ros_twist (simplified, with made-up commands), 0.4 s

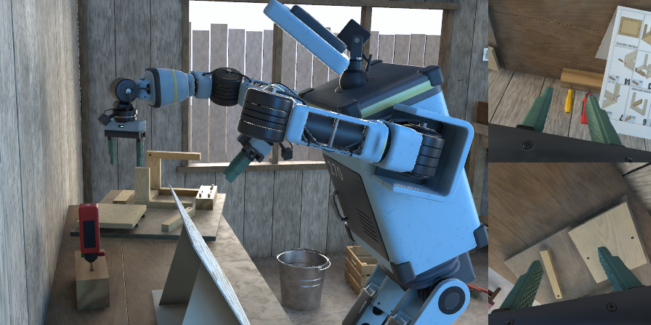R 639 -360 1038, -2 0 -100, 87 -50 -1, 75. L 391 -44 1066, 65 -6 -76, 7 100 -2, 44. Base. Camera 664 1382 1405, -21 -96 -21, -98 21 2

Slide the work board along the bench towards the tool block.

right_twist: {linear: {x: 0.000, y: 0.000, z: 0.000}, angular: {x: 0.00, y: 0.00, z: 0.00}}
right_gripper: {position: 0.075}
left_twist: {linear: {x: 0.000, y: 0.000, z: 0.000}, angular: {x: 0.00, y: 0.00, z: 0.00}}
left_gripper: {position: 0.044}
cmd_vel: {linear: {x: 0.011, y: -0.113}, angular: {z: 0.000}}
